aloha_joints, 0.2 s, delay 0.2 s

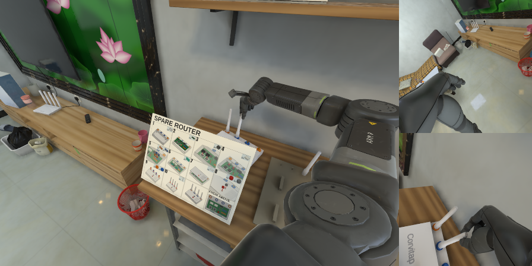R joints 67 87 -74 85 61 -53 48, 441 -644 178, 2 -2 -100, 77 -64 3, 0, tips 11 37 125, 17 56 126, 6 45 70, -10 41 61, -22 41 55. L joints 55 111 -19 125 101 -81 36, 295 417 426, 0 0 -100, -98 -17 0, 96, tips 15 12 123, 21 -106 124, 4 -106 125, -13 -107 122, -28 -104 102. Torso joints 320. Base. Head -39 40. Camera 66 -55 640, 58 -48 -66, -63 -77 1
[0.961, 1.941, -0.329, 2.181, 1.765, -1.410, 0.623, 1.00, 0.015, 0.012, 0.123, 0.021, -0.106, 0.124, 0.004, -0.106, 0.125, -0.013, -0.107, 0.122, -0.028, -0.104, 0.102, 1.171, 1.527, -1.284, 1.482, 1.072, -0.926, 0.838, 0.00, 0.011, 0.037, 0.125, 0.017, 0.056, 0.126, 0.006, 0.045, 0.070, -0.010, 0.041, 0.061, -0.022, 0.041, 0.055, 0.320, 0.000, 0.000, 0.000, -0.686, 0.700]

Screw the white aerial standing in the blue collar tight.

[0.962, 1.941, -0.329, 2.181, 1.765, -1.410, 0.622, 1.00, 0.015, 0.012, 0.123, 0.021, -0.106, 0.124, 0.004, -0.106, 0.125, -0.013, -0.107, 0.122, -0.028, -0.104, 0.102, 1.171, 1.527, -1.283, 1.484, 1.071, -0.927, 0.839, 0.07, 0.017, 0.032, 0.125, 0.015, 0.062, 0.126, 0.006, 0.045, 0.070, -0.010, 0.041, 0.062, -0.021, 0.041, 0.055, 0.320, 0.000, 0.000, 0.000, -0.686, 0.700]
